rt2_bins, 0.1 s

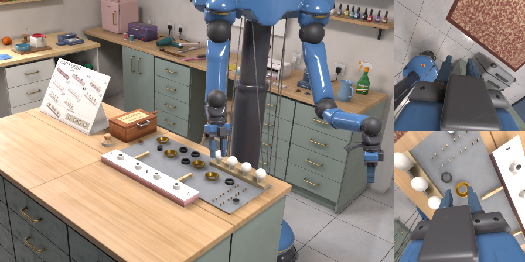R 543 -243 125, 31 5 -95, 38 -92 7, 37. L 614 371 65, 7 16 -98, 93 -38 0, 37. Base. Camera 2180 -465 999, -90 7 -43, 6 100 4

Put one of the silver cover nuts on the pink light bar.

0 128 128 128 128 128 128 154 128 128 128 128 128 128 154 128 128 126
